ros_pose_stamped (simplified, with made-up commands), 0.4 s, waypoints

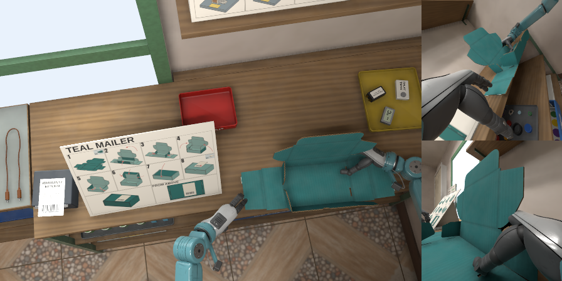R 632 -63 832, 0 85 -53, 81 31 50, 73, tips 20 4 123, 21 92 125, 4 92 125. L 513 303 834, 22 -29 -93, -61 70 -36, 96, tips 15 9 124, 21 -103 125, 4 -102 126. Base. Camera 322 394 2196, 30 -4 -95, -16 -99 0
right_pose: {position: {x: 0.6318, y: -0.0633, z: 0.8319}, orientation: {x: -0.397, y: -0.780, z: -0.431, w: 0.219}}
right_gripper: {position: 0.0726}
right_thumb: {thumb_x: 0.0200, thumb_y: 0.0043, thumb_z: 0.1226}
right_index: {index_x: 0.0207, index_y: 0.0923, index_z: 0.1251}
right_middle: {middle_x: 0.0039, middle_y: 0.0915, middle_z: 0.1254}
left_pose: {position: {x: 0.5129, y: 0.3035, z: 0.8338}, orientation: {x: -0.343, y: 0.921, z: -0.176, w: 0.056}}
left_gripper: {position: 0.0960}
left_thumb: {thumb_x: 0.0153, thumb_y: 0.0087, thumb_z: 0.1241}
left_index: {index_x: 0.0214, index_y: -0.1027, index_z: 0.1252}
left_middle: {middle_x: 0.0038, middle_y: -0.1023, middle_z: 0.1258}
base: {forward: 0.0000, left: 0.0000, turn_left: 0.000}

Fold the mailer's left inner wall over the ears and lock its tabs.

right_pose: {position: {x: 0.6326, y: -0.0656, z: 0.8182}, orientation: {x: -0.393, y: -0.790, z: -0.424, w: 0.202}}
right_gripper: {position: 0.0827}
right_thumb: {thumb_x: -0.0080, thumb_y: -0.0057, thumb_z: 0.1160}
right_index: {index_x: 0.0211, index_y: 0.0925, index_z: 0.1248}
right_middle: {middle_x: 0.0040, middle_y: 0.0918, middle_z: 0.1254}
left_pose: {position: {x: 0.4864, y: 0.3259, z: 0.7788}, orientation: {x: -0.257, y: 0.932, z: -0.246, w: 0.070}}
left_thumb: {thumb_x: 0.0153, thumb_y: 0.0122, thumb_z: 0.1230}
left_index: {index_x: 0.0214, index_y: -0.1049, index_z: 0.1245}
left_middle: {middle_x: 0.0038, middle_y: -0.1056, middle_z: 0.1257}
base: {forward: 0.0001, left: 0.0001, turn_left: 0.000}
